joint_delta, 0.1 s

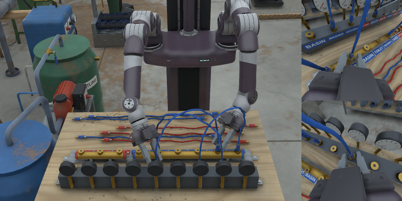R joints 4 63 9 68 91 26 -118, 702 -132 100, 61 40 -69, 55 -84 0, 31. L joints 6 42 40 82 124 43 -164, 576 114 70, 62 -51 -60, -64 -77 0, 31. Torso joints 730. Base. Camera 1736 -16 1084, -82 -9 -57, -7 100 -5

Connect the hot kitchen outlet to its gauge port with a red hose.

R516484501519472509502500 L513472503528477492503500 B500500500
